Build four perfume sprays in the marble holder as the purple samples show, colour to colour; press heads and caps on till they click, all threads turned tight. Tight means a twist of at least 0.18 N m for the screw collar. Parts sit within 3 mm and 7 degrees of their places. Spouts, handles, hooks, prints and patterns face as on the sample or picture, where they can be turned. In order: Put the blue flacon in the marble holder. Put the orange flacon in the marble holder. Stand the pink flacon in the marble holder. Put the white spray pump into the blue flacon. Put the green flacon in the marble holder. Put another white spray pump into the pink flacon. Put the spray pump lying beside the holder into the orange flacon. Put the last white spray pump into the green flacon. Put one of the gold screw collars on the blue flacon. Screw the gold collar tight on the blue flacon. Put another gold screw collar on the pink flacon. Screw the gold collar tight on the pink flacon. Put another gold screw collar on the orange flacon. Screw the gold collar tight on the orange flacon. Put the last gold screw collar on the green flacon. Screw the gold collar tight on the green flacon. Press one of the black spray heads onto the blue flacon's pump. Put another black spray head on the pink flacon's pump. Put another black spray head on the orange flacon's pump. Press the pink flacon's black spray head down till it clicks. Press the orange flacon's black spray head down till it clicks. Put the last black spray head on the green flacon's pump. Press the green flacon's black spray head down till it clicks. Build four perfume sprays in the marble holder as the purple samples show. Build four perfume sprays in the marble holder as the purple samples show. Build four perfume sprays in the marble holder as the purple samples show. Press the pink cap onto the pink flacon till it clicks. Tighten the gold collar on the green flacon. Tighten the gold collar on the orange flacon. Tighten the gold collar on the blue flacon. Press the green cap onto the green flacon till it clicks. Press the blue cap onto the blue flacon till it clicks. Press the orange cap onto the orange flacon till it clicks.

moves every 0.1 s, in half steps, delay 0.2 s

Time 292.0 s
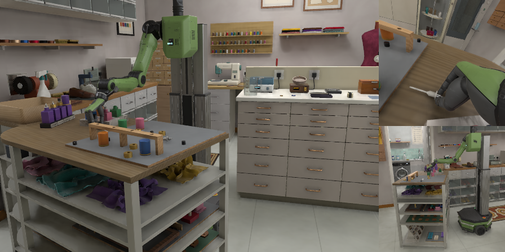C514 R387590629519597482431500428000t515534624i516556626m507543569r490540561e421542728

hold
hold
Rr500499501
hold
Rr500499501
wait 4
R498482503499500502500
R495462504498498503500
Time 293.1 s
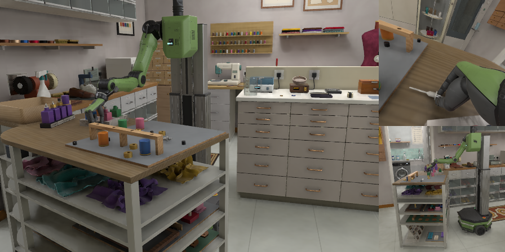C514 R387590629519597482431500428001t515534624i516555626m507543565r490538562e421542728

R491438506497496508500
R486424510498494510500
R476416517495490518500
R470420525492486526500
R467436533492484533500
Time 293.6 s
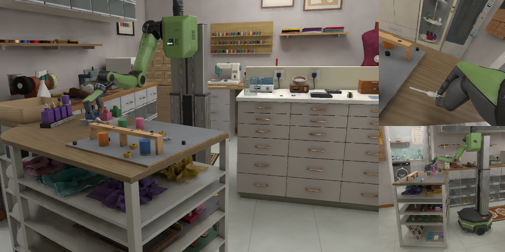C514 R384576630513597480433494426001t515534624i516555626m507543565r490538562e420542729

R466452538493482534500
R468464539494482537500
R471468538495482538500
R474472541496482537500
R477474543499484536500
